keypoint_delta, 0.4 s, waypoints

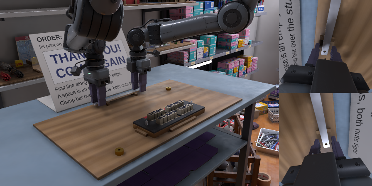R -11 345 1007, 0 100 0, -68 0 74, 34. L -159 345 872, 0 100 0, 68 0 -74, 34. Base. Camera 1177, -1 34 94, 100 3 0

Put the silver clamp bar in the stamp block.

R500500500477499526523499475 L500500500477500525523500475
